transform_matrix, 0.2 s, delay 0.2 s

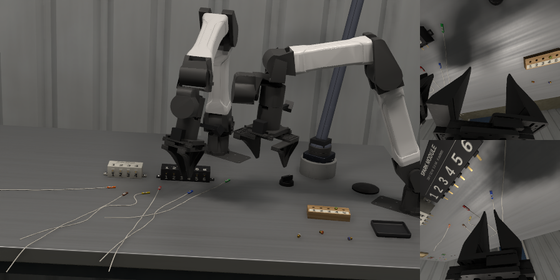R 367 -179 57, 25 0 -97, -10 99 -3, 17. L 268 2 116, 3 -4 -100, -3 100 -4, 75. Camera 1677 798 699, -78 -54 -32, -59 81 6
right matrix: -0.964 -0.098 0.246 0.367 -0.102 0.995 -0.003 -0.179 -0.244 -0.027 -0.969 0.057; gripper: 0.017
left matrix: -0.999 -0.028 0.030 0.268 -0.030 0.999 -0.043 0.002 -0.028 -0.044 -0.999 0.116; gripper: 0.075

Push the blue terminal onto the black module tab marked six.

right matrix: -0.965 -0.097 0.243 0.365 -0.101 0.995 -0.004 -0.179 -0.242 -0.028 -0.970 0.053
left matrix: -0.999 -0.028 0.029 0.268 -0.029 0.999 -0.043 0.002 -0.028 -0.044 -0.999 0.116
